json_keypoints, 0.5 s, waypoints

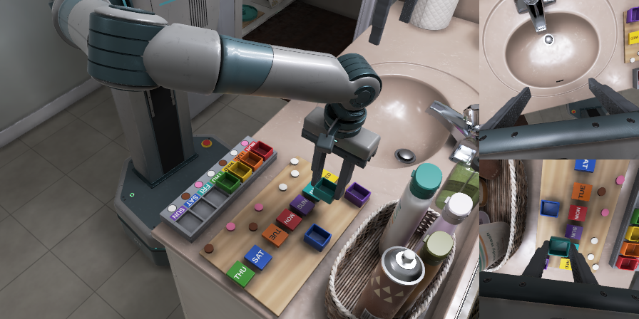R 672 -95 89, 1 0 -100, -100 -8 -1, 43. L 550 284 243, 0 0 -100, 0 -100 0, 128. Camera 899 -579 726, -47 48 -74, 71 70 0
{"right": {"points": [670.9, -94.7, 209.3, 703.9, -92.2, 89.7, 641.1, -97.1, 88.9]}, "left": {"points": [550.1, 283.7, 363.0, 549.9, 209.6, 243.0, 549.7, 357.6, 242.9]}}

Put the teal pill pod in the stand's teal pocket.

{"right": {"points": [509.4, -225.6, 210.4, 538.0, -223.3, 90.5, 481.3, -228.8, 90.4]}, "left": {"points": [549.7, 282.2, 363.5, 549.7, 208.3, 243.4, 549.4, 356.3, 243.6]}}
